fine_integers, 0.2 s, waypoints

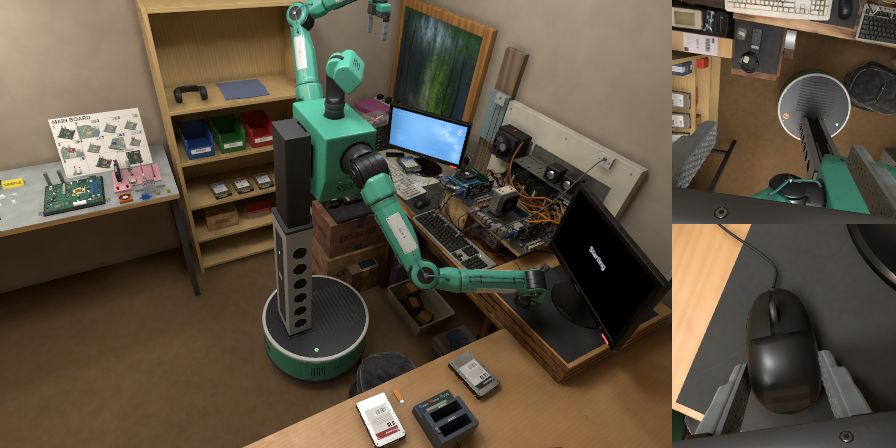R 557 -687 884, 43 25 -87, 50 -86 0, 56. L 391 313 1587, 0 0 -100, 0 -100 0, 110. Base. Camera -584 -1286 2068, 36 68 -64, 90 -43 5
55711,-68653,88369,-28127,-7584,-7414,5642,39146,31252,158653,-31416,-23,20,11000,0,0,0

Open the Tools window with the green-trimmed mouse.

55739,-68600,88394,-28148,-7586,-7413,5494,39157,31242,158652,-31424,-23,5,11000,43,-1,6
